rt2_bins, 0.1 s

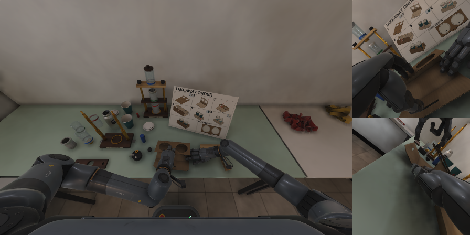R 423 -152 764, 4 24 -97, 7 97 24, 28, tips 58 103 74, 33 142 97, 6 153 101, -22 144 98. L 386 29 881, 32 -3 -95, -94 9 -32, 66, tips 17 -6 124, 27 -89 125, 6 -88 125, -13 -40 66. Base. Head 0 49. Camera 125 1 1527, 66 0 -75, 0 -100 0

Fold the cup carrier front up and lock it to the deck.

0 128 128 128 128 128 128 219 128 128 128 128 128 128 128 128 128 128 127 129 127 128 127 128 128 128 57 128 131 128 129 127 128 128 125 128 128 128 128 128 128 128 128 128
